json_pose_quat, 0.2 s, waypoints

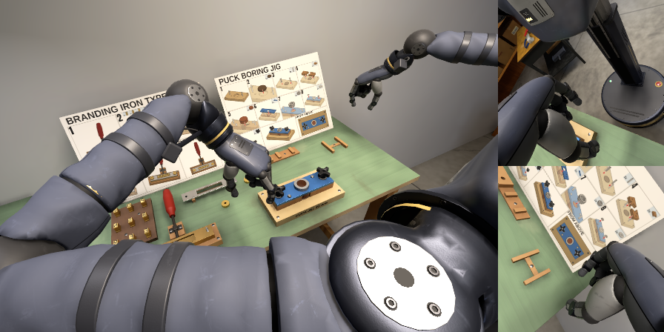R 539 -330 1029, -1 0 -100, 90 43 -1, 24, tips 15 20 124, 15 74 125, 6 44 74, -10 40 66, -22 39 59. L 347 207 1078, 0 0 -100, 73 69 0, 40, tips 15 -9 124, 15 -84 125, 7 -43 74, -10 -41 66, -22 -39 59. Base. Camera 45 340 1454, 68 -30 -67, -48 -88 -9
{"right": {"position": [0.539, -0.330, 1.029], "rotation": [0.005, -0.532, -0.847, 0.002], "gripper": 0.024, "thumb": [0.015, 0.020, 0.124], "index": [0.015, 0.074, 0.125], "middle": [0.006, 0.044, 0.074], "ring": [-0.010, 0.040, 0.066], "little": [-0.022, 0.039, 0.059]}, "left": {"position": [0.347, 0.207, 1.078], "rotation": [0.000, -0.395, -0.919, -0.002], "gripper": 0.040, "thumb": [0.015, -0.009, 0.124], "index": [0.015, -0.084, 0.125], "middle": [0.007, -0.043, 0.074], "ring": [-0.010, -0.041, 0.066], "little": [-0.022, -0.039, 0.059]}, "base": [0.000, 0.000, 0.000]}

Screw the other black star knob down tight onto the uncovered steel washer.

{"done": true}
